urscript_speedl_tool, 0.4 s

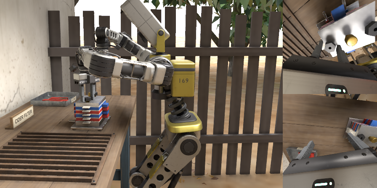R -209 230 1641, 0 100 0, 26 0 -97, 110. L -248 316 1367, 0 100 0, 71 0 71, 44. Base. Camera 461, 0 21 98, 100 0 0

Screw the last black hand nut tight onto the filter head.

speedl(in_tool([0.000, 0.000, 0.000, 0.00, 0.00, 0.00]), a=5) # right
rq_move(0) # right
speedl(in_tool([0.000, -0.001, -0.032, 0.00, 0.00, 0.00]), a=5) # left
rq_move(152) # left
set_base([0.000, 0.000, 0.000])
